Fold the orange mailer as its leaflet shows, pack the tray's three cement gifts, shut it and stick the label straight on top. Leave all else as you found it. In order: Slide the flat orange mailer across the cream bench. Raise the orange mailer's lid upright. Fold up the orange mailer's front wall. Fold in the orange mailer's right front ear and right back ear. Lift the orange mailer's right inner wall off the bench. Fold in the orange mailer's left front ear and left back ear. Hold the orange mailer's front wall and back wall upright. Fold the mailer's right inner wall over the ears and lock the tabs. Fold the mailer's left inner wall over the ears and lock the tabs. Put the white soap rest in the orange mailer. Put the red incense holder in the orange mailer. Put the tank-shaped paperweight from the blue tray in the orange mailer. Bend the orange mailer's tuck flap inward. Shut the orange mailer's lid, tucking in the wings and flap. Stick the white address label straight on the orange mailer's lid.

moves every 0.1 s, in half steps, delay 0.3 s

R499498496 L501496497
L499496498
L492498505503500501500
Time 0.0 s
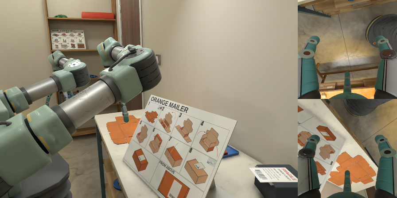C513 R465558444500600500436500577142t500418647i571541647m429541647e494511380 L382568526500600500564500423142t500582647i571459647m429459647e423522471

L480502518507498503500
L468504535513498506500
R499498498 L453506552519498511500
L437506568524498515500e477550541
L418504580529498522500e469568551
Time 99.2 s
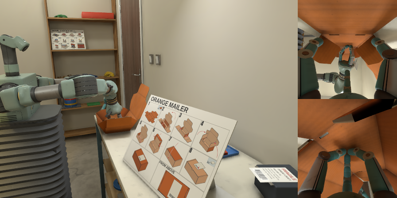C513 R452607548513597522427495568007t500488646i510504646m489506647e433535467 L437597584524557422575541552132t500574647i564463647m436463647e358556654

L500500500
Rt500490504i521512508
hold
R500498498500500500500
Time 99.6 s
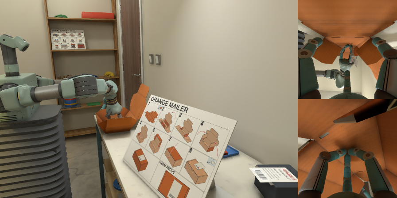C513 R452607548513597521427495568007t500489647i510505646m489506647e433535467 L436597588525552418575542550135t500575646i565462646m435462646e354559656

Ri522513507
Rt500492503
Rt500497500
Rt500503499i516509505
R494508497t500507497i514508504
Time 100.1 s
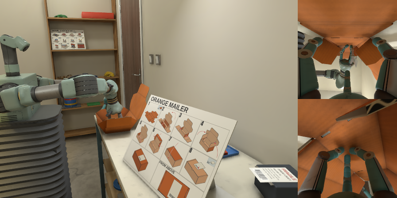C513 R452606548513597521427495568016t500481650i514507648m489506647e433535467 L436598588525552418575543550135t500576646i565462647m435462646e354559656

Rt500507497i512506504
Rt500505498i511505504
R494516497500500502500i510504503 L498498498498500500500
R490534496499502504500i509504503 L496500497496500499500
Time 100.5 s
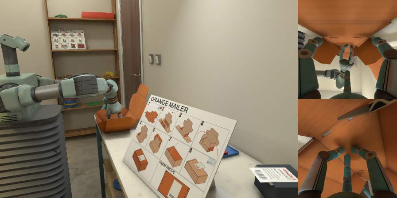C513 R452606548513597522427495568016t500484648i516510649m489506647e433534467 L436598588525552418575542550135t500576646i565462647m435462646e354559656

R489542496i508503503 L496500497494500497500
R493540495i509504505
R499536496500500502500i510505506
Ri511505506
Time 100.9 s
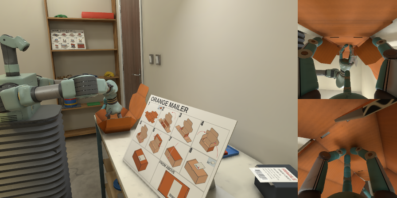C513 R451607548512597522428494569011t500488647i513508646m489506647e433535467 L436597588525551418576543549135t500576646i565462647m435462646e354559656

hold
Ri511504507
Rt500498501
R498536498
